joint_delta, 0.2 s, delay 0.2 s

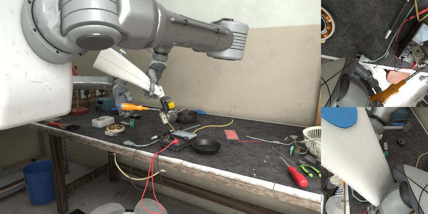R joints 76 39 -65 104 89 -81 30, 579 -18 221, -41 -23 -88, 53 73 -43, 4, tips 18 43 130, 25 66 133, 6 59 131, -11 67 129. L joints 50 41 -51 73 -67 90 -92, 543 64 171, -58 -81 -7, 0 -8 100, 17, tips 16 -32 133, 25 -63 135, 6 -67 134, -11 -66 131. Torso joints 674. Camera -220 -582 389, 82 53 -22, 54 -84 -1

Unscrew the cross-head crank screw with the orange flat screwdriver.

R503501499506493500505496t491524489i498490498m501497499r499493498 L496501501505499495504485t493464484i498513495m500515493r500505498
